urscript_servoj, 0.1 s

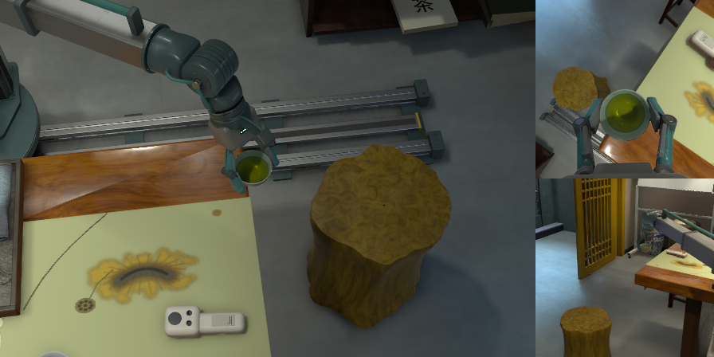R joints -50 95 194 219 -9 -70 -160, 700 713 902, 39 22 -89, 51 -86 0, 68. Torso joints 535. Base. Camera 1374 580 2096, -48 11 -87, 22 98 0
servoj([-0.8672, 1.6634, 0.194, 0.219, -0.1587, -1.2283, -2.7918])
rq_move(76)
set_torso([0.535])
set_base([0.000, 0.000, 0.0000])

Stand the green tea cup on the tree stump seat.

servoj([-0.8678, 1.6643, 0.194, 0.219, -0.1587, -1.2290, -2.7917])
rq_move(101)
set_base([0.006, 0.057, 0.0554])
